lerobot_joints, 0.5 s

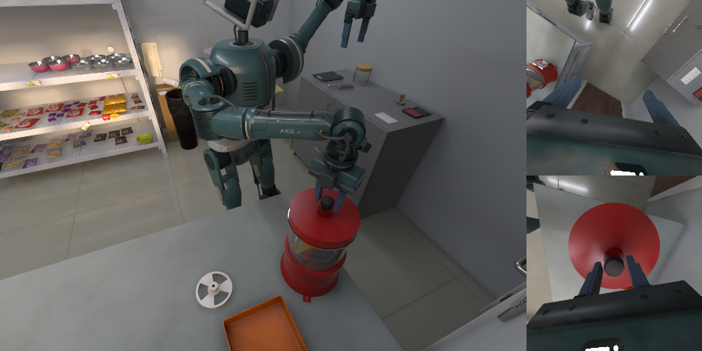R joints 99 30 -91 59 95 -97 115, 596 -241 330, 0 0 -100, 100 6 0, 43. L joints -8 133 47 101 -39 107 -139, 317 270 568, 0 0 -100, 0 100 0, 110. Torso joints 479. Base. Camera 763 -653 775, -52 54 -66, 72 70 1
{"right_j1.pos": 99.3, "right_j2.pos": 30.0, "right_j3.pos": -91.0, "right_j4.pos": 58.5, "right_j5.pos": 94.8, "right_j6.pos": -97.3, "right_j7.pos": 115.0, "right_grip.pos": 39, "left_j1.pos": -8.4, "left_j2.pos": 133.2, "left_j3.pos": 47.0, "left_j4.pos": 100.6, "left_j5.pos": -38.8, "left_j6.pos": 107.2, "left_j7.pos": -139.0, "left_grip.pos": 100, "t1.pos": 478.7, "forward.pos": 0.0, "left.pos": 0.0, "turn_left.pos": 0.0}

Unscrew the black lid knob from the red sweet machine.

{"right_j1.pos": 99.3, "right_j2.pos": 29.9, "right_j3.pos": -91.4, "right_j4.pos": 58.4, "right_j5.pos": 95.1, "right_j6.pos": -97.1, "right_j7.pos": 141.9, "right_grip.pos": 39, "left_j1.pos": -8.5, "left_j2.pos": 133.1, "left_j3.pos": 47.0, "left_j4.pos": 100.7, "left_j5.pos": -38.9, "left_j6.pos": 107.1, "left_j7.pos": -139.0, "left_grip.pos": 100, "t1.pos": 479.5, "forward.pos": -0.2, "left.pos": -0.2, "turn_left.pos": 0.0}
